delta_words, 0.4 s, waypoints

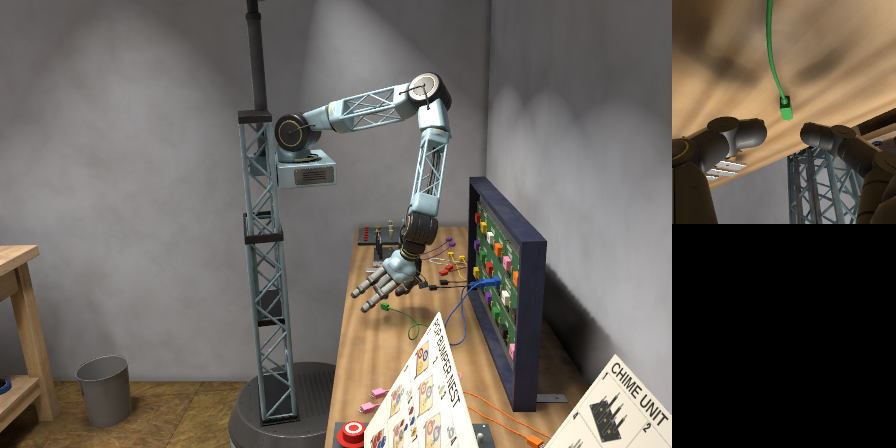R 142 697 1566, -28 89 36, -84 -5 -54, 30, tips 0 -28 158, 30 125 157, 0 25 160, -30 125 157. Base. Camera 753, -1 28 96, 100 5 0

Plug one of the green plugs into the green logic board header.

R left 13 down 30 away 13 tipaway 9 ccw 19 tipleft 11 open 1t500500500i500500500m500500500r500500500 B500500500
